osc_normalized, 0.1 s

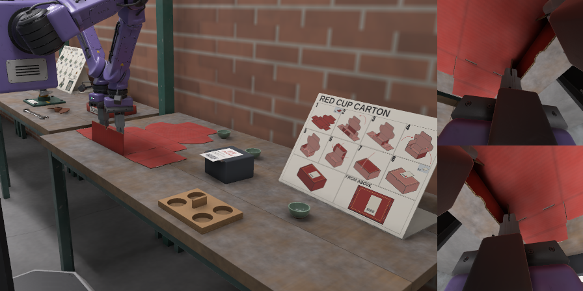R 371 -60 79, 0 0 -100, 95 -30 0, 2. L 369 65 79, 0 0 -100, -94 -34 0, 2. Base. Camera -324 -1426 509, 62 72 -31, 76 -65 2

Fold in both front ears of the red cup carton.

[0.052, -0.036, 0.000, 0.001, 0.002, -0.264, 1.00, 0.051, 0.037, 0.000, -0.001, -0.002, 0.259, 1.00, 0.000, 0.000, 0.000]
